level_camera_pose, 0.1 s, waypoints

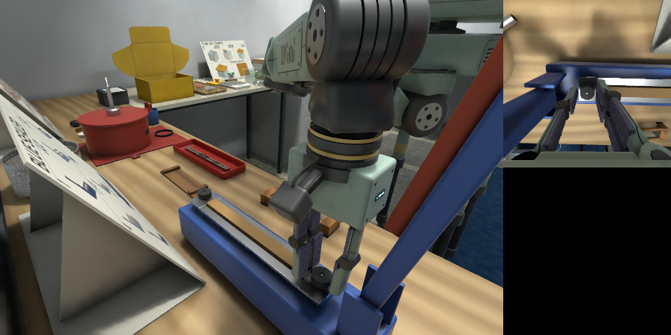R 83 251 233, 0 100 0, -69 0 72, 31. Base. Camera 1161, 0 46 89, 100 0 0
R521563308500600500431500572031 B500500500

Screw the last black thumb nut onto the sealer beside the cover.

R521563309500600500406500533031
